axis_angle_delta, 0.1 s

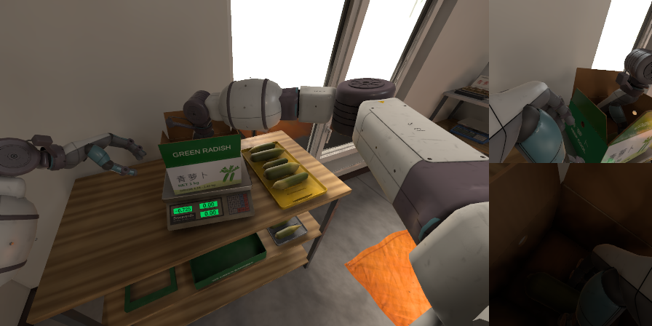R 729 -118 155, -52 9 -85, 84 -15 -53, 45, tips 21 29 153, 30 94 154, 6 96 154. L 728 89 270, -16 -70 -70, -94 33 -11, 57, tips 21 -19 153, 30 -96 155, 6 -96 154. Base. Head -24 39. Camera 159 -35 651, 71 -32 -63, -41 -91 0

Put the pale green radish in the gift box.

right position: 0.0 0.0 -0.1; rotation: -0.15 0.99 -0.08 0.1; gripper: 5.8; thumb: 0.0 -0.8 0.0; index: 0.0 0.8 0.0; middle: 0.0 0.7 0.0
left position: 0.0 0.0 0.0; gripper: 5.7; thumb: -0.1 0.0 0.1; index: 0.0 0.0 -0.1; middle: 0.0 0.0 0.0
base: 0.0 0.0 0.0
head: 0.1 -0.1
